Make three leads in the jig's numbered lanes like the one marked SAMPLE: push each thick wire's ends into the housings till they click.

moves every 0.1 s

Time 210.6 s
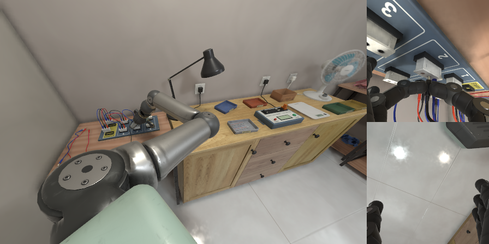C538 R620640205500600500429500571126t500425645i523574647m500574647r477574647e610534140 L422628406445577531453502412001t500511630i523422645m500492632r477421645e519572337 E545538

Lt500484489m500525481
Lt500483488m500527479
L499503500t500485489i500498499m500524481r500498499
L499501500t500491493i500488494m500515489r500489494
L499500500t500498498i500483490m500503497r500486492
Lt500505499i500480487m500494498r500482487
L499499500t500506499i500487491m500493498r500485489
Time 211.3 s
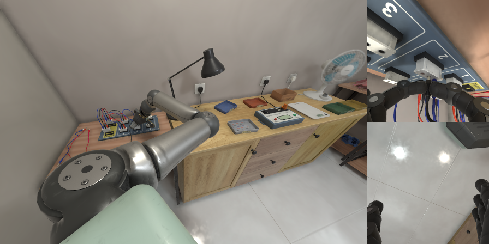C538 R620639205500600500429500571126t500425645i523574647m500574647r477574647e610534140 L422628406445578531453502412002t500511629i523406636m500491631r477408637e519572337 E545538

L499499500t500506499i500491493m500493499
Lt500503500m500497500
hold
L498497500m500501501
L497493500
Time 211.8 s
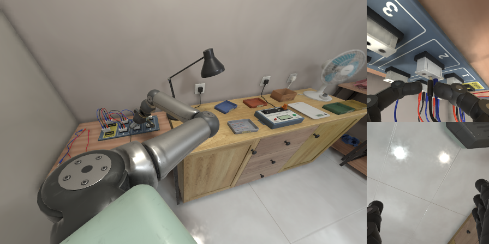C538 R620639205500600500429500571126t500425645i523574647m500574647r477574647e610534140 L422627406445578531453502412013t500516629i523398630m500486630r477397629e518571337 E545538

L496490500499500500500t500499500
L496490501
L497492501499500500500
hold
hold
